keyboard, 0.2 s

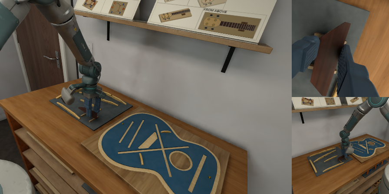R -231 493 647, -3 100 -6, -55 -7 -84, 34. Base. Camera 548, 7 47 88, 99 -14 0

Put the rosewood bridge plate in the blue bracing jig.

> r1 x2
